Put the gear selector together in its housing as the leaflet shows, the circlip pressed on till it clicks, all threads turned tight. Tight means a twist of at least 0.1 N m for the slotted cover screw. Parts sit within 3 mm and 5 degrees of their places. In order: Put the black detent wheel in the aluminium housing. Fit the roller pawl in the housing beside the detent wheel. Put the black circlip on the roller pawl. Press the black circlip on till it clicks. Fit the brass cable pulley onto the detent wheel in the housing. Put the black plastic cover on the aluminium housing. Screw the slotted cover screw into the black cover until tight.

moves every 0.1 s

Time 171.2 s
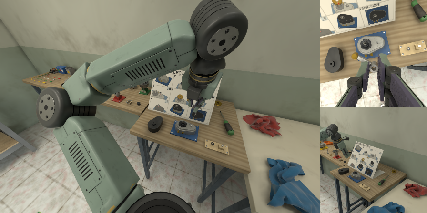C538 R530557327515591540584510446013e440543305

B481494500
hold
hold
hold
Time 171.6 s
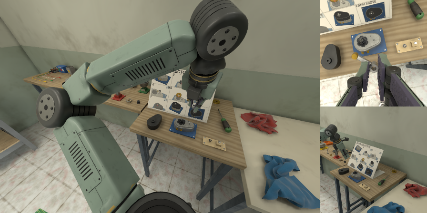C538 R530557327515591540584510446013e441542302

hold
hold
hold
hold
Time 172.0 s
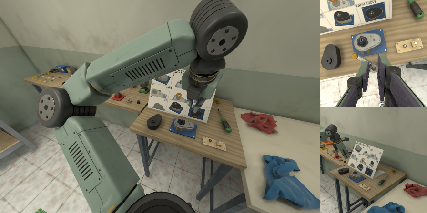C538 R530557327515591540584510446013e441542303

R502507504498500501500
R504516510496500502500
R508531520492500503500
R511543527488500504500
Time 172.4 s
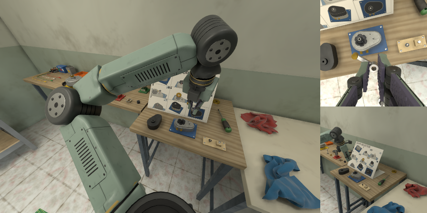C538 R533566333512594531583508445013e443544306

R513550532486501505500
R513553533485501506500e521522527
R513553532486501506500e522518524
R513551531487500505500e522507518
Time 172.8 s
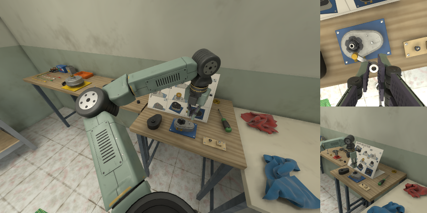C538 R538588346503599510582503443013e451552316

R510543526489500504500e519504514
R507532518493500503500e514509512
R504522510496500501500
R502513504
